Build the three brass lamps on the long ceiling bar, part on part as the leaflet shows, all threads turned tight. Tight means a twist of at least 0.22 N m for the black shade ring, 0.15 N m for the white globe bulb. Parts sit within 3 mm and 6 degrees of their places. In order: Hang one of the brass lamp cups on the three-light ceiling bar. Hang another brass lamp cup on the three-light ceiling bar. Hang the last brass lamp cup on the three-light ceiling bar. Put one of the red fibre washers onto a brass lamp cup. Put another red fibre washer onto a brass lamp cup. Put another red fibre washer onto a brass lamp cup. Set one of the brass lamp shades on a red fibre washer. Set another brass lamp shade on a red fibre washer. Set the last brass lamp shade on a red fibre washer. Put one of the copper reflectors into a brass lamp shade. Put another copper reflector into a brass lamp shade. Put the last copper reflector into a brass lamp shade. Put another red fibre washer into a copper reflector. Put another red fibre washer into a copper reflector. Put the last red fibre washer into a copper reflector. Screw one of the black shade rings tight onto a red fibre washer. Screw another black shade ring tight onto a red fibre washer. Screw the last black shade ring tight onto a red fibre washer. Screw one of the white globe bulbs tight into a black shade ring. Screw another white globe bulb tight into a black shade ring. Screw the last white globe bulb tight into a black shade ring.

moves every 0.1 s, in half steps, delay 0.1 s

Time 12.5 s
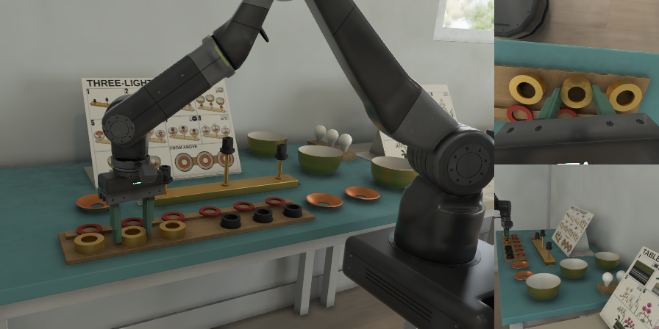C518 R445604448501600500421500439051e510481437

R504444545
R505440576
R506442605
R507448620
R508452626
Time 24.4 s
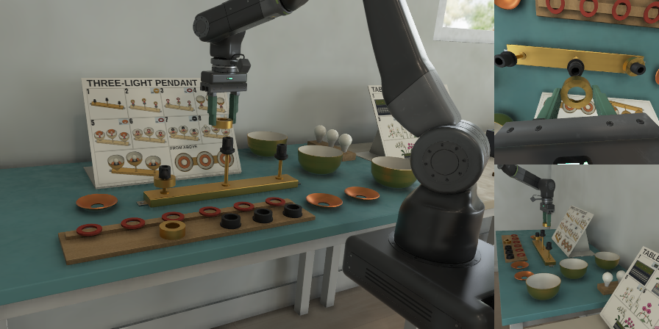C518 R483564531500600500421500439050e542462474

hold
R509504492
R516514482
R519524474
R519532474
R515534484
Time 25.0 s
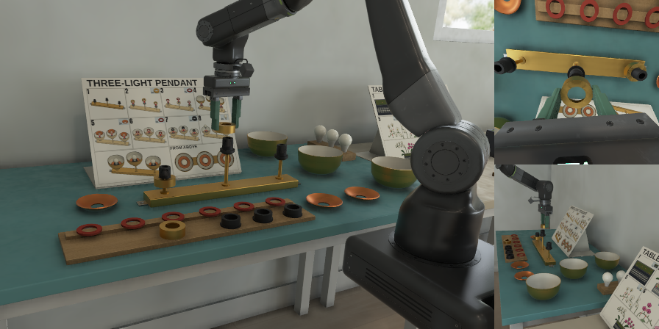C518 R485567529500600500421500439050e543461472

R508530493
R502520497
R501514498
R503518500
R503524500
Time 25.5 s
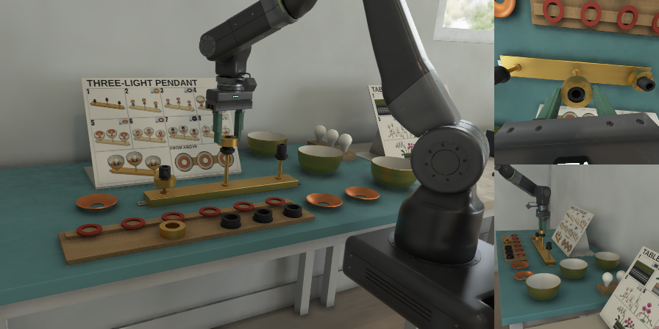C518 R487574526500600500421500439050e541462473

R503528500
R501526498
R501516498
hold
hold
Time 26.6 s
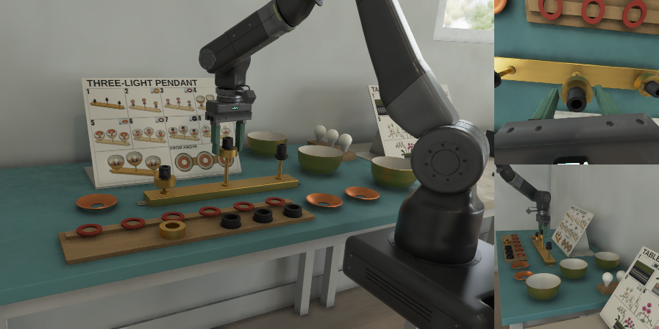C518 R487582526500600500421500439060e538465475

R502462497
R500444493
R496436482
R487448458
R476468432
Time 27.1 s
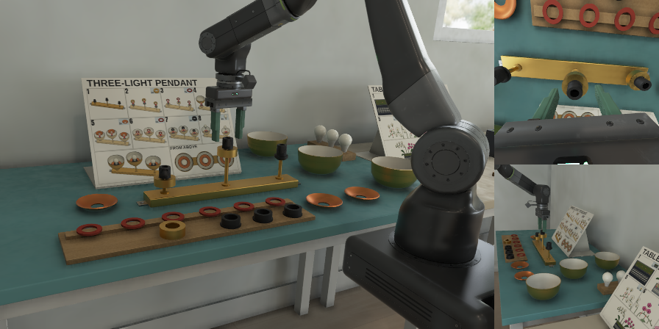C518 R487571524500600500421500439060e543461471

R468496409
R462520394
R461540388
R463550392
R464556395
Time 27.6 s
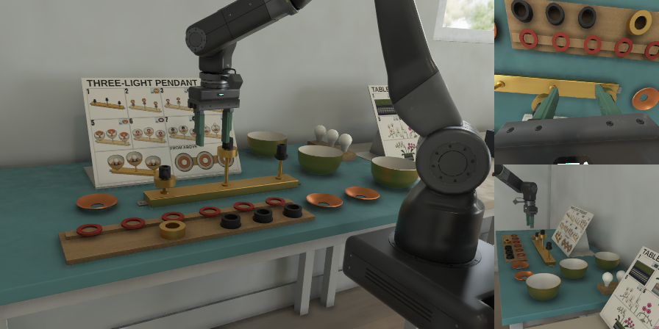C518 R478572500500600501421501439060e542459460

R462558397
R462558397
R465558396
R468554403
R470548413
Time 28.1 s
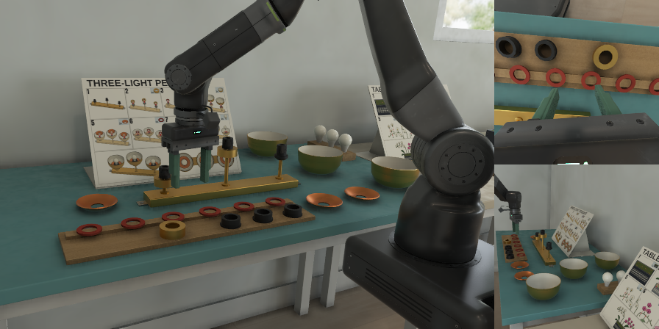C518 R469588472501600501421501439060e530464449

R478536433
R484524455
R491510478
hold
R503500500
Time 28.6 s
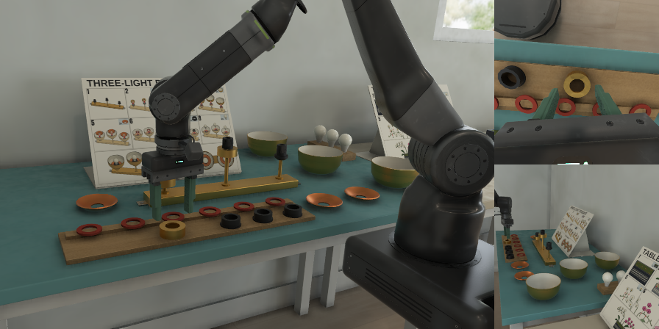C518 R463596457500600501421501439060e523469442

hold
hold
R502508501
R502520501
R502530501
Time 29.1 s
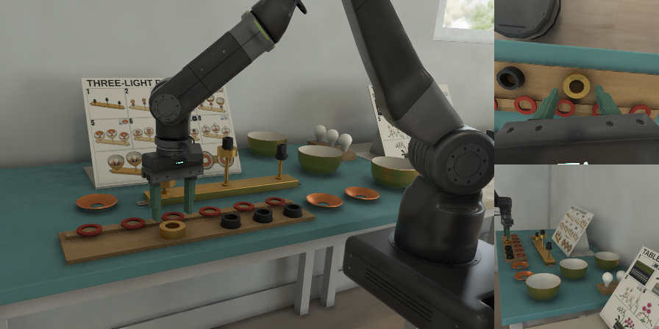C518 R463597457500600500421500439060e523469442

R502532501
R502526501
R502516501500500500496
R501508498
hold
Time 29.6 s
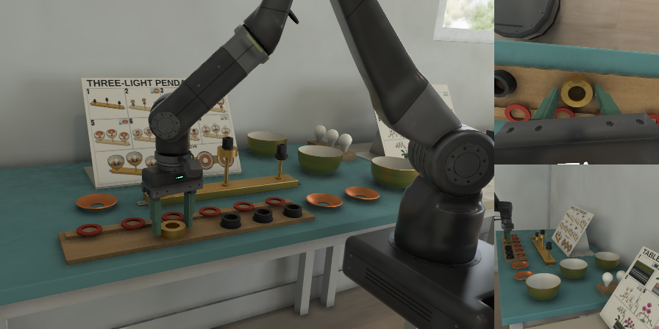C518 R463604457500600500421500439060e518473442

hold
R502498501
R502498501499500502496
hold
R503498500500500500496
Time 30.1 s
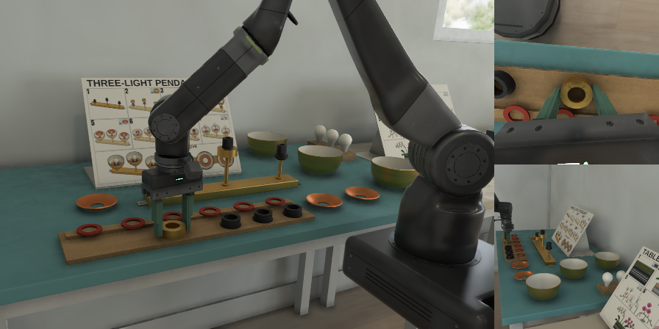C518 R463605457500600500421500439052e518473442

hold
R502498501500500500496
hold
hold
R503496500
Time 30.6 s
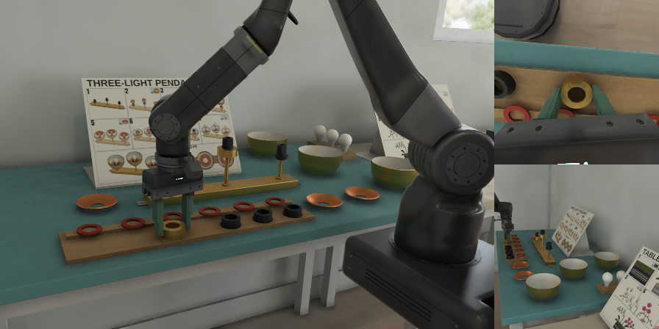C518 R463605457500600500421500439051e518473442

R504480501
R512462507
R529450524
R550448543
R573454562
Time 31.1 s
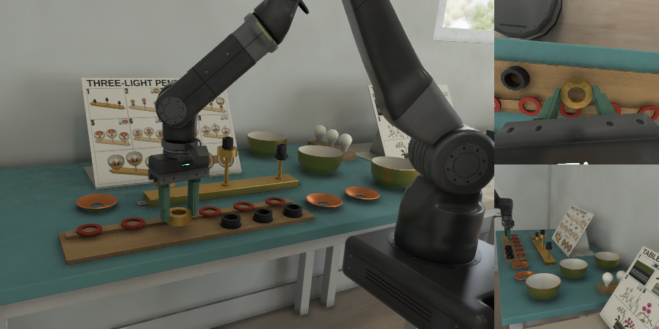C518 R466598459500600500421500439051e523469443

R585462576
R588466586
R586468589
R582468594
R578468599
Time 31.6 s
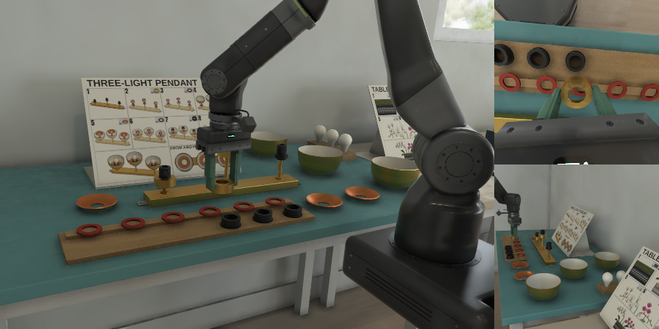C518 R486588480500600499421499439051e540459453

R574468601
R569466604
R562466607
R558466609
R554468611
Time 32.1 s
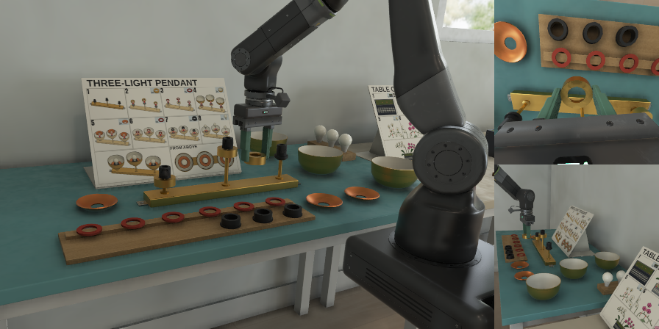C518 R506579510500600499421499439051e552455463

R551470616
R545474616
R539482614
R531488596
R522494574
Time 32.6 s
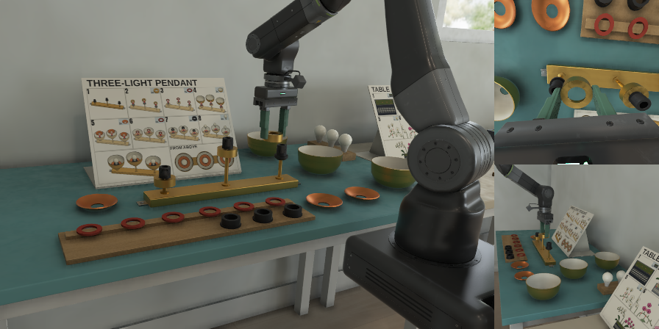C518 R517573540500600499421499439051e556457476

R515496554
R508498539
R506500519
hold
R501498498
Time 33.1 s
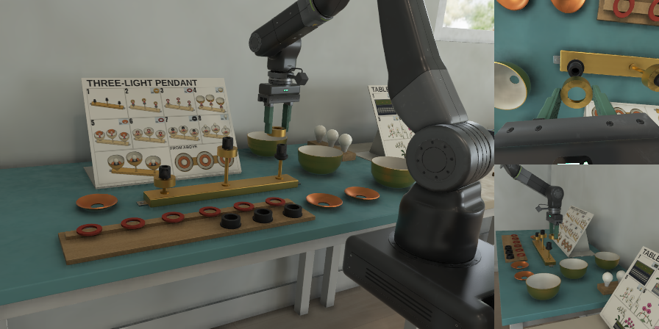C518 R520572551500600500421500439051e555460484

hold
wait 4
R500498497
hold
hold
hold
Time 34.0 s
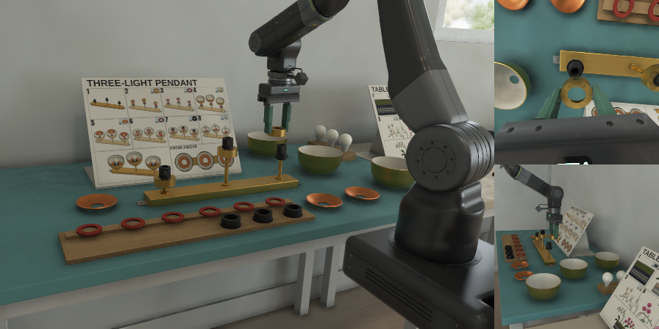C518 R520572550500600500421500439051e555460483

R509504492
R516512482
R519524474
R520532473
R513534482
R506530492
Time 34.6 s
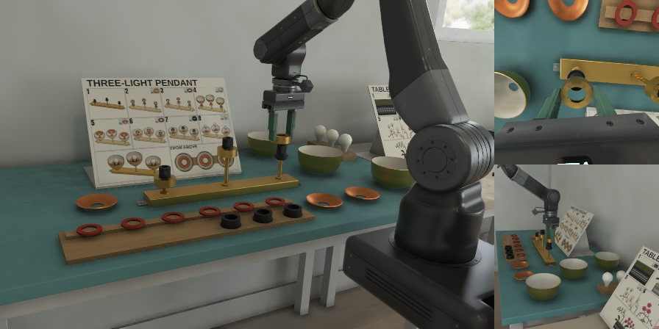C518 R523576547500600500421500439051e556460482

R501522498
R501514498
R501518498
R501524498
R501528498
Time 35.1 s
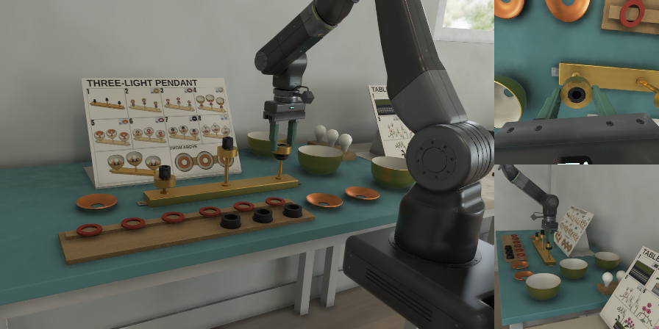C518 R524583545500600500421500439051e554461485

R501526498
R501516498
hold
hold
R501500498500500500510
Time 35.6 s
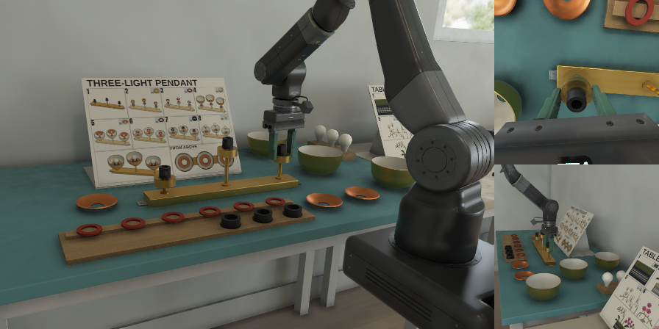C518 R524589545500600500421500439051e552464488

R501500498500500500509
hold
hold
R501494498
R501480498
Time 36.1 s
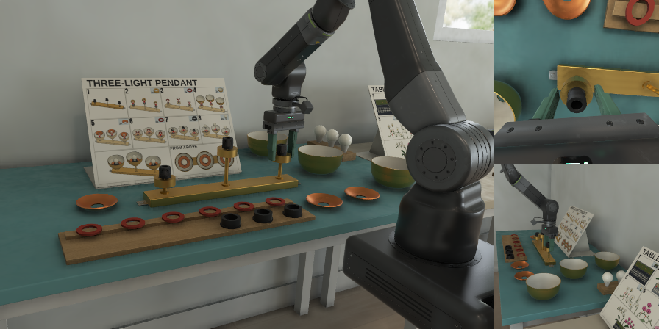C518 R524589545500600500421500439060e552464488

R501462498
R500446493
R498438483500500500496
R494450458
R492470431
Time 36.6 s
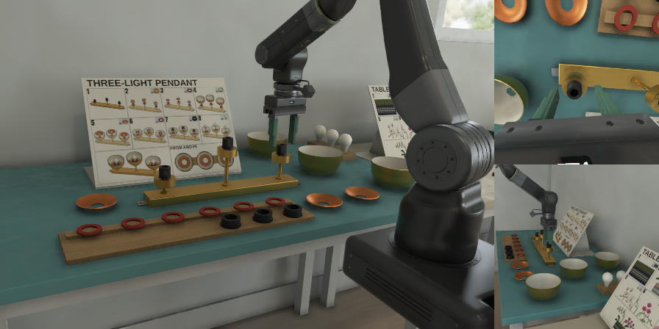C518 R523577543500600500421500439060e556459482

R488498409
R485526396
R485554396
R486572405
R488576416
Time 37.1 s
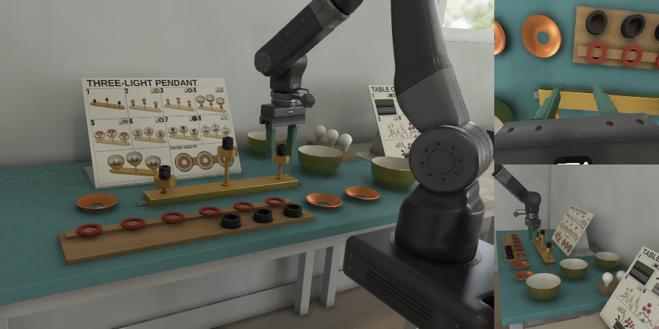C518 R520583518500600500421500439056e557455469

R489570424
R493554442
R496536462
R499516482
R500504493
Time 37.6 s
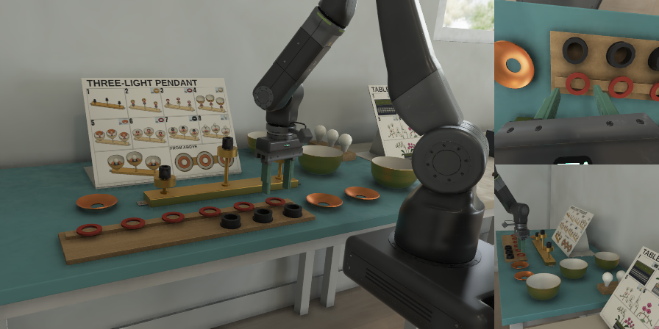C518 R518598503500600500421500439056e547458468

hold
hold
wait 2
R500514500
R500528500
R503532500
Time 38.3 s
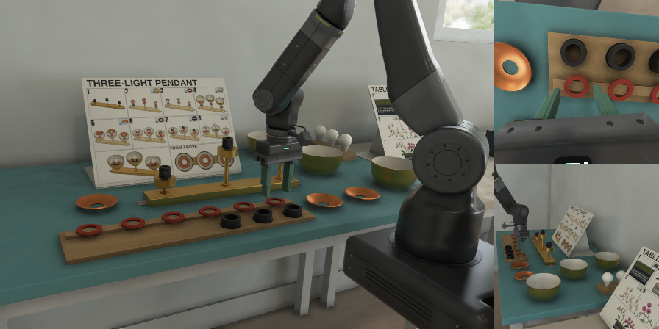C518 R518599502500600500421500439056e545459468

R503524500502500501497
R503512500
hold
R501500498
R501500498500500500497
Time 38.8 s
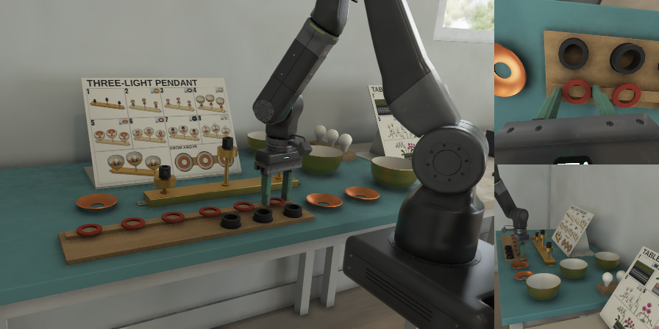C518 R518605503500600500421500439053e541462471

hold
R500498500500500500497
hold
R503498500500500500497
hold
